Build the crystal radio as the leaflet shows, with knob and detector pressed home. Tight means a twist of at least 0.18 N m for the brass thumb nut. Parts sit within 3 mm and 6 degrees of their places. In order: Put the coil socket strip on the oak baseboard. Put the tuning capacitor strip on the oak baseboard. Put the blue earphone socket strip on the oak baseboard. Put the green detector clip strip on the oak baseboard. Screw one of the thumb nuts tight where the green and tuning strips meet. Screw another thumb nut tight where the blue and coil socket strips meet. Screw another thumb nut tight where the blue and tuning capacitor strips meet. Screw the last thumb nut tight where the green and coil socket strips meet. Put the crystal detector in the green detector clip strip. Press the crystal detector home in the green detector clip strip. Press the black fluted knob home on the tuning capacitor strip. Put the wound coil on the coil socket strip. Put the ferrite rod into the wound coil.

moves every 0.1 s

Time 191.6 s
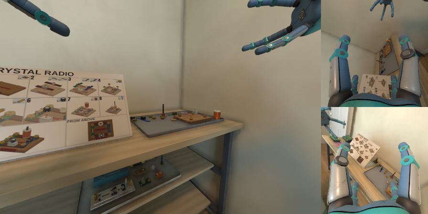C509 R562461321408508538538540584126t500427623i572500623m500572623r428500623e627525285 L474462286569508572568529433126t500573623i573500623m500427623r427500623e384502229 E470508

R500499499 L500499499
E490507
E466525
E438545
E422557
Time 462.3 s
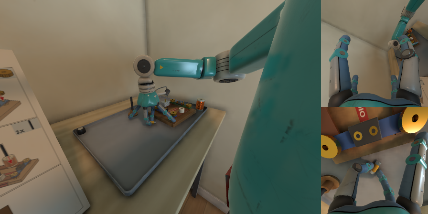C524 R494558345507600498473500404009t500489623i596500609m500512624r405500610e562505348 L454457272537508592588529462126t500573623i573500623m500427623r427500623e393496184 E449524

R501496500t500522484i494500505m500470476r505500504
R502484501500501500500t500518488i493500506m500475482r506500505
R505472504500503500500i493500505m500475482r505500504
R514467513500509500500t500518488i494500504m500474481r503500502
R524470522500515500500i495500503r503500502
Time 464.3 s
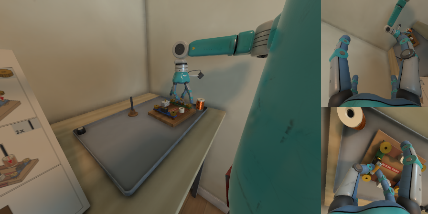C524 R529544378505600494413501451005t500492622i576500621m500510622r417500619e589485346 L454457272537508592588529462126t500573623i573500623m500427623r427500623e393496184 E449524

hold
hold
hold
R501499499500498500500
R500499500500496500500
R500499500500494500500
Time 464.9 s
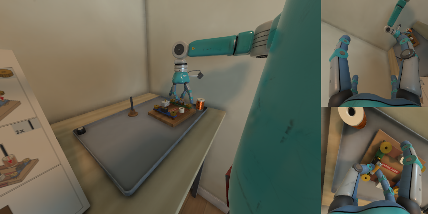C524 R528544378505600494415501447005t500492622i576500621m500510622r417500619e589485346 L454457272537508592588529462126t500573623i573500623m500427623r427500623e393496184 E449524

R500499501500492500500
R501499501500492500500
R501500500500494500500
R501501500
R500503500
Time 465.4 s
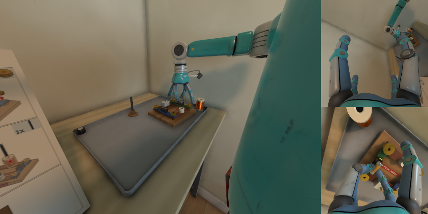C524 R528545378505600495421501439005t500492622i576500621m500510622r417500619e589486346 L454457272537508592588529462126t500573623i573500623m500427623r427500623e393496184 E449524

R500504500
R501503499
R501502499
R501502500
R500502500
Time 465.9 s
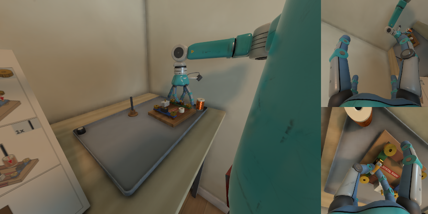C524 R528547379505600495421501439005t500492622i576500621m500510622r417500619e588487346 L454457272537508592588529462126t500573623i573500623m500427623r427500623e393496184 E449524

R500502500
R500502500
R500502500
R500499500
R501498500
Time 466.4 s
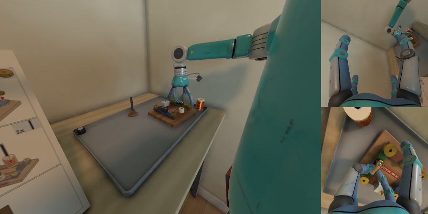C524 R528547378505600495421501439005t500492622i576500621m500510622r417500619e588487346 L454457272537508592588529462126t500573623i573500623m500427623r427500623e393496184 E449524

hold
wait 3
Rt500511494m500483490
Rt500502499m500497499
Rt500499500m500501500
Rt500498500m500502500
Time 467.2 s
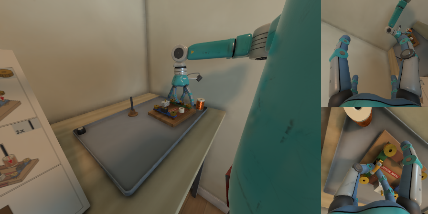C524 R528547378505600495421501439008t500491622i576500621m500512623r417500619e589487346 L454457272537508592588529462126t500573623i573500623m500427623r427500623e393496184 E449524

Rt500497499m500502499
hold
Rt500498500i501500499m500502500r499500499
Rm500502500
R500498500
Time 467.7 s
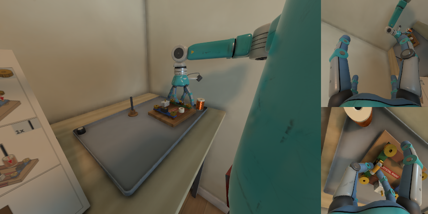C524 R529547378505600495421501439013t500487622i576500621m500514622r417500618e589487346 L454457272537508592588529462126t500573623i573500623m500427623r427500623e393496184 E449524

R500494500i501500500r499500500
R500490499
R500490499t500499500i503500499r499500499
R501492500t500498501i510500494m500500501r494500496
R501495500i514500492m500501501r493500495
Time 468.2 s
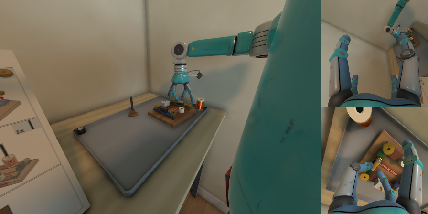C524 R528544378505600495421501439015t500486622i580500620m500515622r415500617e589485346 L454457272537508592588529462126t500573623i573500623m500427623r427500623e393496184 E449524

Rt500498501i513500492r491500494
Ri508500494
Ri506500495r495500496
Rt500499500r496500496
Ri504500497
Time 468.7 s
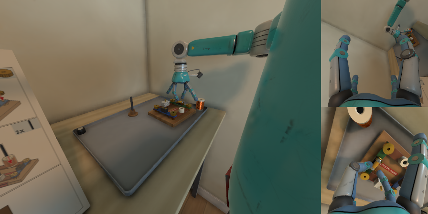C524 R529544378505600495421501439018t500484623i594500610m500516623r405500610e589485346 L454457272537508592588529462126t500573623i573500623m500427623r427500623e393496184 E449524

hold
R501498500r497500497
Rr497500497
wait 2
Rt500505500m500495500
hold
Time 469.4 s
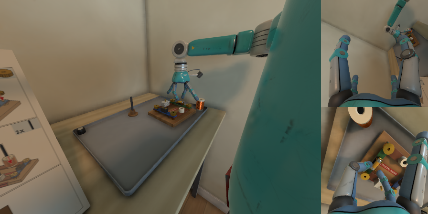C524 R529543379505600495421501439017t500485623i596500608m500515623r407500612e589485346 L454457272537508592588529462126t500573623i573500623m500427623r427500623e393496184 E449524

Rt500505500m500495500
Rt500505500m500495500
Rt500505500m500495500
Rt500505500m500495500
Rt500505500m500494500
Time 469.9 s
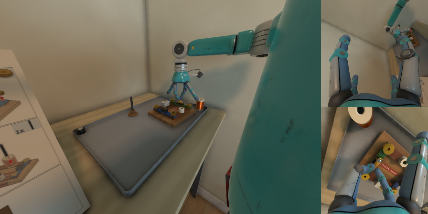C524 R529543379505600495421501439002t500493623i596500608m500508624r407500612e589485346 L454457272537508592588529462126t500573623i573500623m500427623r427500623e393496184 E449524

Rt500503499m500496498
R500500500t500512493i498500501m500482489r498500498
R500502500t500523483i496500503m500468472r500500499
R501503499t500521484i495500504m500470475r505500504
R501504499t500514490i495500504m500479484r508500506
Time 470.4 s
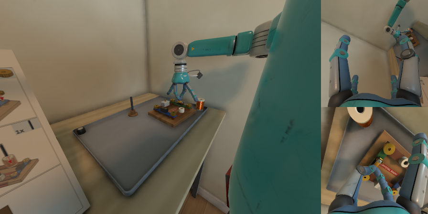C524 R529545379505600495421501439000t500497622i593500611m500504622r410500614e589485346 L454457272537508592588529462126t500573623i573500623m500427623r427500623e393496184 E449524

R501504500t500507496i495500504m500489493r509500506
R501504500t500500499i495500504m500498498r506500504
R501505500i494500504r499500499
R501507500t500501498i494500504m500499499r496500497
R501508500i497500502r494500496
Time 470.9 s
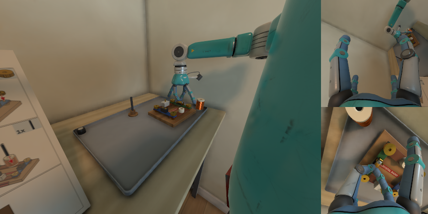C524 R528546379505600495421501439000t500494623i586500617m500503620r416500618e589486346 L454457272537508592588529462126t500573623i573500623m500427623r427500623e393496184 E449524

R502510500r497500498
R502511500i501500499m500501501
R502512500t500513492i502500499m500489493r498500498
R502513500t500526481i501500499m500476479r499500499
R502514500t500525482i498500501m500477481r501500500
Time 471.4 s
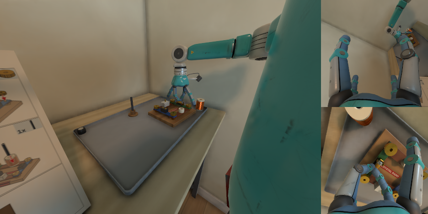C524 R528547379505600496421501439000t500492623i586500616m500499616r412500615e588487346 L454457272537507592588529462126t500573623i573500623m500427623r427500623e393496184 E449524

R502515499t500522486i498500501m500482488r504500502
Rt500520488i498500501m500486492
R502513499t500517491i501500500m500491497r502500501
R503510499t500517491i501500499m500493497r499500500
R503508499t500518490i502500499m500492497r498500499
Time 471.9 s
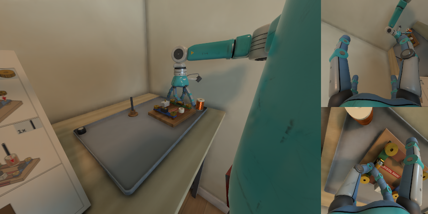C524 R528548379505600496421501439000t500490625i585500617m500496616r415500617e588487346 L454457272537507592588529462126t500573623i573500623m500427623r427500623e393496184 E449524

R503505499t500520489m500491496
R503503499t500521488m500490494
R502501499t500521487m500488492
R502499498t500522486m500487490
R502497498t500522486i499500500m500485489r501500500
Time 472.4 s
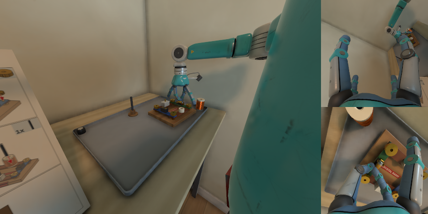C524 R529547379505600495421501439000t500491625i586500616m500497618r414500616e589487346 L454457272537508592588529462126t500573623i573500623m500427623r427500623e393496184 E449524

R501495499500499500500t500523485m500484488r501500501
R500494500t500523484i499500501m500482486r501500501
Rt500524484i499500501m500481485r501500501
R501498499t500524483m500480483r502500501
Rt500525482m500479482r502500501
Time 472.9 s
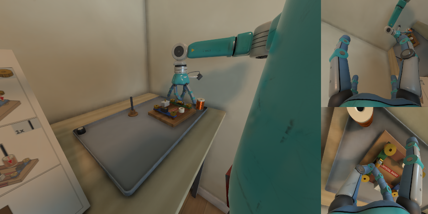C524 R529546379505600495421501438000t500492625i585500617m500498619r415500617e589486346 L454457272537508592588529462126t500573623i573500623m500427623r427500623e393496184 E449524

Rt500522485i496500502m500483486r505500503
Rt500516490i494500503m500490492r506500503
R500491499t500513491i497500502m500493494r503500502
R498479499501499501500t500504495i506500496m500504499r494500496
R490470497503493503500t500495498i511500493m500515503r489500493
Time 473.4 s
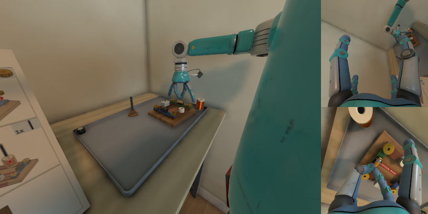C524 R528542378505600496422501438000t500492624i582500619m500499618r419500619e589484346 L454457272537508592588529462126t500573623i573500623m500427623r427500623e393496184 E449524

R478468493506486506500t500492500i511500492m500518505r486500490
R465472490510478508500t500492501i511500492
R457481488513473509500t500495501m500508503r493500494
R451489487516469509500t500499500r496500497
R447494486519467508500
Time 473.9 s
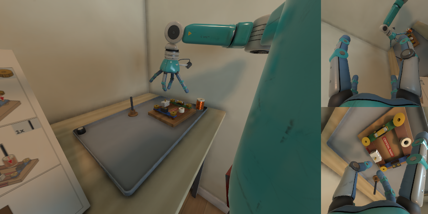C524 R509530374489598515454508412018t500484624i596500609m500516623r405500609e585483348 L454457272537508592588529462126t500573623i573500623m500427623r427500623e393496184 E449524

R446497485521467507500t500501500
R445498485524467505500m500499500
R446499485525469503500
R446500485526470502500t500501500
R450502486526473500500m500499500
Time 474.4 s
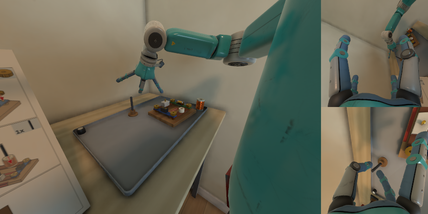C524 R478529367464584541508546412017t500485624i596500609m500515623r404500609e569493351 L454457272537508592588529462126t500573623i573500623m500427623r427500623e393496184 E449524

R454505487526477499500
R464509490521483499500
R478513494513489499500
R490510497507495500500
R497504499
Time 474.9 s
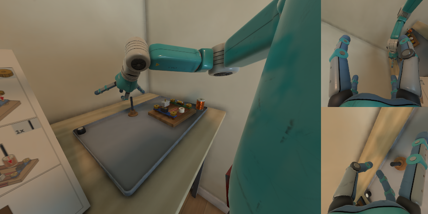C524 R461534363452569554531571437015t500485623i596500609m500515623r404500609e557500350 L454457272537508592588529462126t500573623i573500623m500427623r427500623e393496184 E449524

R500500499500500500500
R501499500
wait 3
R501498500
hold
hold
R501499500
Rt500497501i499500501m500504502r501500501
Rt500481505i493500506m500519505r507500506
